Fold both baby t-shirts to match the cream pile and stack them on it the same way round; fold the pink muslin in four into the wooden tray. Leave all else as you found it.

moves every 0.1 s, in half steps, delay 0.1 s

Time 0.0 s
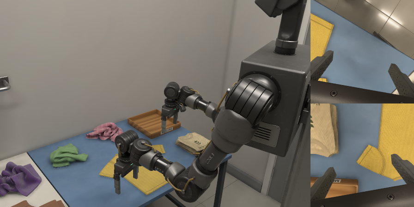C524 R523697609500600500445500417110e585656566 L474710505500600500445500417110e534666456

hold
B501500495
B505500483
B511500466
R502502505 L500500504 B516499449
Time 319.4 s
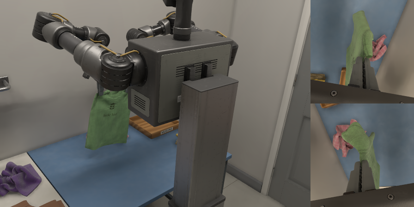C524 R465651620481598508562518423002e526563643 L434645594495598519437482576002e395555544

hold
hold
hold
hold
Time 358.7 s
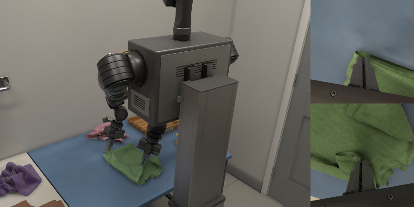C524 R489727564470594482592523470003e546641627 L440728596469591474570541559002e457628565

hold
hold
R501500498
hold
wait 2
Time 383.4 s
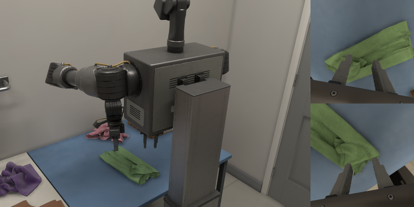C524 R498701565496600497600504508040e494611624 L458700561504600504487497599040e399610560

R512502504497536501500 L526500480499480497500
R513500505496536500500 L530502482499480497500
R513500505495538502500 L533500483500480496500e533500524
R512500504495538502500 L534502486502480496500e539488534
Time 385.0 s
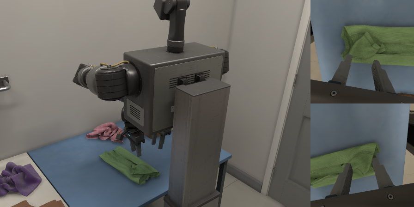C524 R506701568488599491563500423040e503616632 L483701552512599509443499582040e424615575

R502500501498508499500
R502500501 L503500499
hold
hold
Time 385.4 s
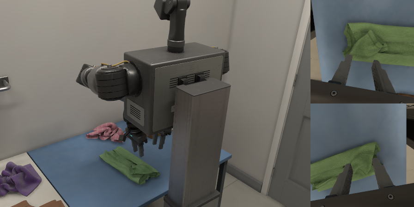C524 R507701568488599490559499419040e503616633 L484701552512599510440499580040e426616575

hold
R500500500 B498500505
B493500519
B487500536
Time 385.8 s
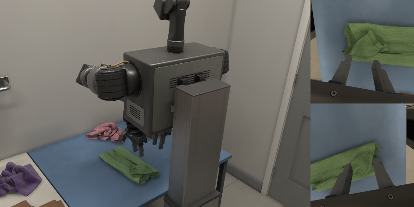C524 R507702568488599490560499420040e502616632 L484702551512599510440499580040e425616573

B484499546
R499498493 B484499544
B490500528
hold
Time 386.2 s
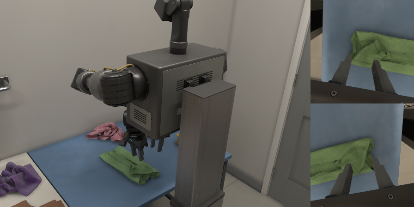C524 R504701559490599489569499428040e492616623 L484701540511599512431499572040e423616556

R502502510
hold
hold
hold
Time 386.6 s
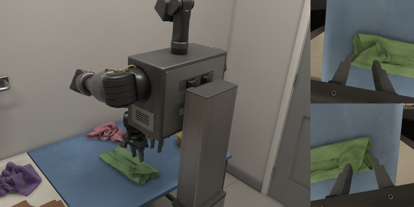C524 R504702561490599488569499428040e492616624 L484702541511599511430499572040e423616557

hold
hold
hold
hold
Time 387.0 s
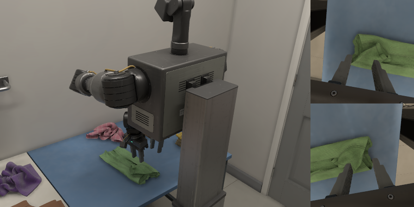C524 R504701560490599489569499428040e492616624 L484701540510599512430499572040e423616557

hold
hold
R501510498e500510500 L501510498e500510500
R500526500e500526500 L500526500e500526500
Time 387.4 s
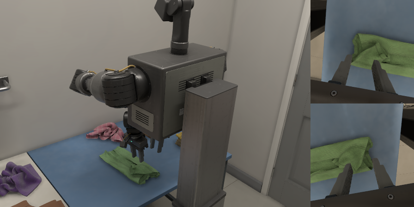C524 R504701560490599489569499428040e492617624 L484702540511599512430499572040e423616557

R499544502e502544501 L499544502e499544497
R499552502e504552502 L499552502e497552496
R500552500e504552502 L500552500e497552496
R501542498e498544499 L501542498e500542500
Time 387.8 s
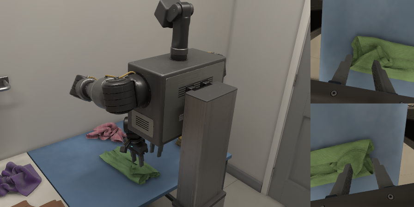C524 R504711560490599489569499428040e493626624 L484711541511599511430499572040e423626556

R501528498e493528496 L501528498e503528506
Re493510496 L500510500
hold
R500498500 L500498500
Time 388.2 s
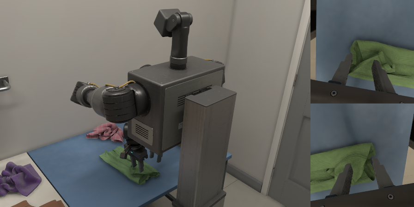C524 R504715560490599489569499428040e492630623 L484715541511599511430499572040e423629557

hold
hold
R504516493500504500500 L505516498500504500500
R508532484502508501500 L512532495500508500500
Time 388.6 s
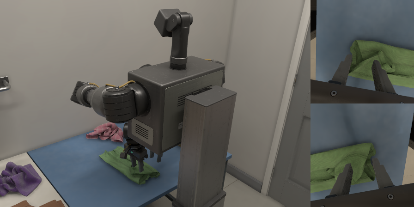C524 R504716559490599489569499427040e492631623 L484716541511599511431499572040e423630556

R510544480502508501500 L513544493498508499500
R507546481501506503500 L513546493498508499500
R505550487499504502500 L509550496
R504548493 L508548497
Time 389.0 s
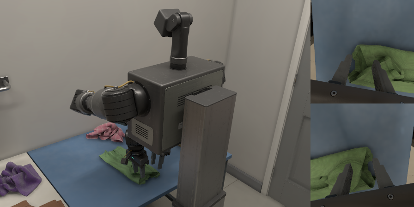C524 R506725556488599490565500424040e494641620 L487725539512599510435500576040e422640552

R503542499 L503542499
R501534498 L503534499
R499520497 L500520500
hold
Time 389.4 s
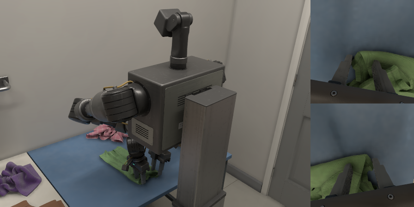C524 R506732556488599490565500424040e500648621 L487732539511599510435500576040e421647547

L500500500
hold
hold
R500502500 L500502500
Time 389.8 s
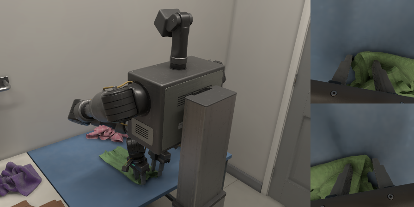C524 R506732555488599489565500424040e500648622 L487732539512599510435500576040e421647547

R500504500 L500504500
R501506498 L500506500
R500506500
R500506500 L502504501
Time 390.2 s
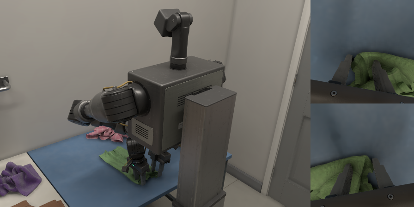C524 R506733555488599489565500424040e501649622 L487733539512599510435500576040e421648547

R498504499 L502506501
R499506497 L502506501
R498506499 L500506500
R500506500 L500506500
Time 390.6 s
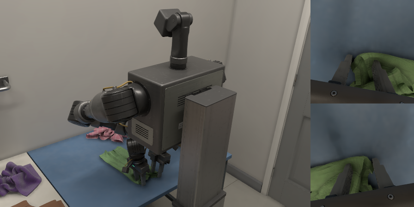C524 R506734555488599490565500424040e501650622 L487734539511599510435500576040e421648546

hold
hold
hold
R500504500499500497495 L500504500501500498496
R497504501 L499504502
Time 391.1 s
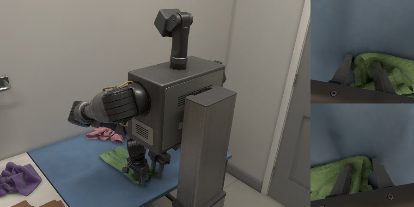C524 R506734555488599490565500424040e501650622 L487734539511599510435499576040e421649546

R496504503500500500490 L498504504498500499492
R495504504 L497504505498500499500
R498504504498500499497 L498504504498500499495
R497504505 L495504504
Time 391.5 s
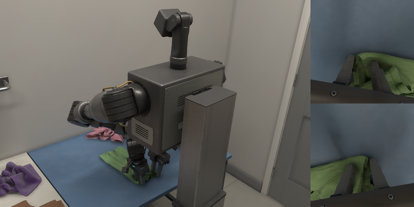C524 R505734556488599490565501424027e501649622 L487734540511599511435499576027e420648546

R497504505498500499496 L496504503498500499496
R495504504 L495504504
R497504505500500500496 L496504503500500500496
R497504505 L495506504
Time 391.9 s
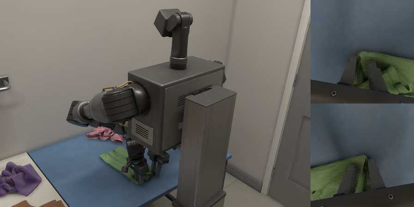C524 R505734556488599490565500424020e502649623 L486734541511599510435500576019e419648546

R497504505500500500496 L495506504500500500496
R495506504 L495504504
R495506504500502500495 L495504504500500500495
R495504506 L495506504
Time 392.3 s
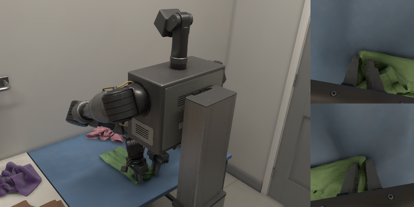C524 R504734557488599490565500424012e502649624 L486734541511599510435499576012e419648545

R495504506501500498496 L494506503500500500497
R495506506 L493504505
R496506507 L495506506
L495506506
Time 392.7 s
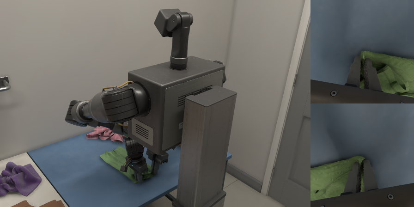C524 R504734558489599490565500424008e502648625 L485734542511599511435499576009e418647545

R497504505
hold
R498506504 L496504503
hold
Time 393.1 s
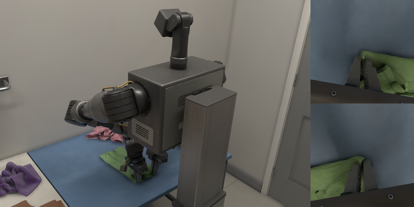C524 R503734558488599490565500424008e503648625 L485734543511599510435499576009e418647545

hold
hold
R495494504 L496494503
R495480506499500502500 L494480503
R492466507499498502495 L493466505499498497495
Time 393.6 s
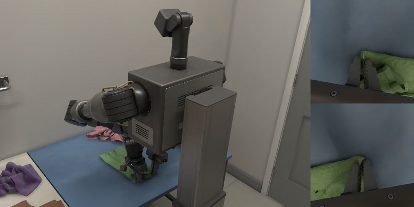C524 R503733559488599490565500424007e502646625 L484733543511599510435499576007e417646545

R494460508 L493460505
R490454511498498499500 L492456507498498499500
R486454513 L487454511498498499500
R483452520497498496500 L482452518496498498500
